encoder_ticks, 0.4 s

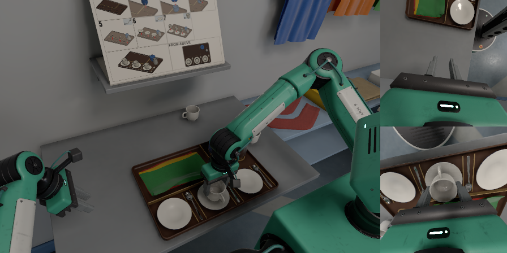R joints 120 1 -109 111 -66 64 99, 388 101 64, 0 0 -100, -1 100 0, 62. L joints 71 90 -55 103 122 -96 -71, 444 487 156, 1 -49 -87, -100 0 -1, 30. Torso joints 476. Base. Camera 0 461 774, 65 -39 -65, -46 -88 8
3410,2058,804,3308,1296,2773,3169,62,2857,3076,1418,3224,3436,953,1240,30,476,0,0,2048

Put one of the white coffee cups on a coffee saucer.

3403,2053,796,3308,1285,2763,3174,58,2857,3075,1418,3224,3436,953,1240,30,476,0,0,2048
